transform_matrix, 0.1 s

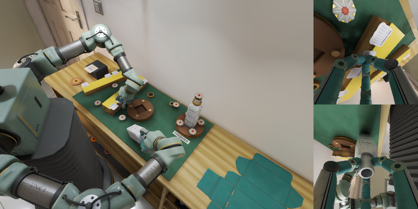R 537 -96 195, -29 65 -70, -96 -17 24, 23, tips 0 -19 145, 17 11 146, -17 11 146. L 431 243 98, -35 35 -87, -92 -31 25, 1, tips 0 8 146, 8 -5 147, -7 -4 146. Base. Camera 492 -510 898, 14 65 -75, 99 -16 4
right matrix: -0.037 -0.957 -0.287 0.537 -0.742 -0.166 0.649 -0.096 -0.669 0.237 -0.704 0.195; gripper: 0.023; thumb: 0.000 -0.019 0.145; index: 0.017 0.011 0.146; middle: -0.017 0.011 0.146
left matrix: 0.180 -0.918 -0.354 0.431 -0.884 -0.309 0.351 0.243 -0.431 0.250 -0.867 0.098; gripper: 0.001; thumb: 0.000 0.008 0.146; index: 0.008 -0.005 0.147; middle: -0.007 -0.004 0.146
base: 0.000 0.000 0.000

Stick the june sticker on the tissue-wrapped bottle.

right matrix: -0.037 -0.957 -0.288 0.537 -0.742 -0.167 0.649 -0.096 -0.669 0.238 -0.704 0.195; gripper: 0.008; thumb: 0.002 -0.002 0.136; index: -0.007 -0.004 0.130; middle: 0.009 -0.001 0.129
left matrix: 0.209 -0.912 -0.352 0.432 -0.883 -0.331 0.334 0.241 -0.421 0.241 -0.874 0.119; gripper: 0.000; thumb: 0.000 0.005 0.145; index: 0.002 -0.004 0.144; middle: -0.004 -0.002 0.144
